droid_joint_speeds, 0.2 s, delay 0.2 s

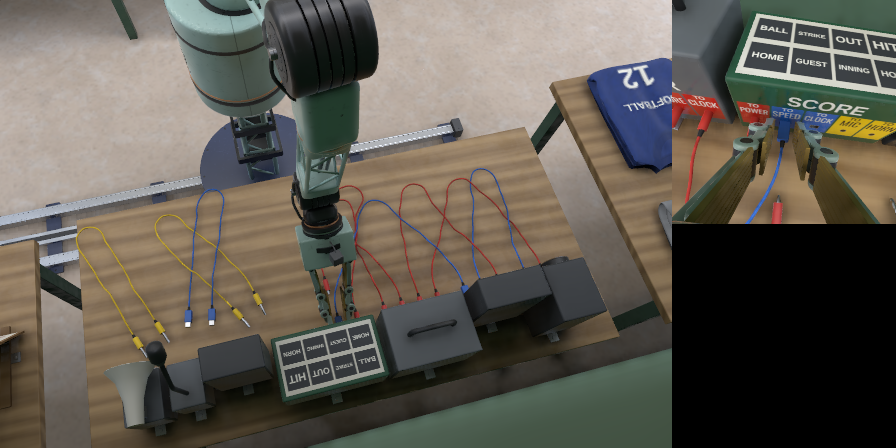R joints 83 63 127 6 -50 1, 95 -780 62, 0 -65 -76, -100 0 0, 29. Torso joints 286. Base. Camera -7 -1044 1302, 12 37 -92, 97 -25 2

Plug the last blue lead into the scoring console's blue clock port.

[0.18, -0.13, 0.24, -0.10, -0.12, -0.01, 0.84, 0.000, 0.000, 0.000, 0.00]
